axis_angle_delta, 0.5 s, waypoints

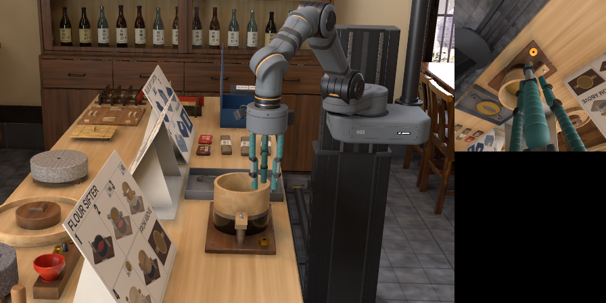R 527 -327 175, -1 0 -100, 100 2 -1, 40. Base. Camera 2037 -394 772, -95 -2 -32, -3 100 2

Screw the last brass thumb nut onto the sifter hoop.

position: 2.4 0.6 -1.1; rotation: 0.02 -0.01 1.00 30.1
base: 0.0 0.0 0.0
